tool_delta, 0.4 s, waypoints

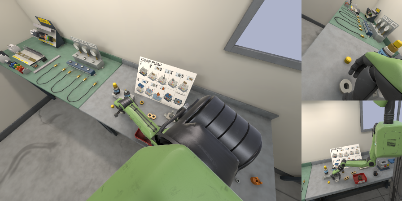R -222 739 386, 0 100 -1, -69 0 72, 47, tips 15 16 124, 24 77 125, 6 77 125, -10 40 66. Head -43 58. Camera 1658, 0 84 54, 100 0 0

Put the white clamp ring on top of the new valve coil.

R499499522500500500497t500501500i500498500m500499501r500500500 E500500
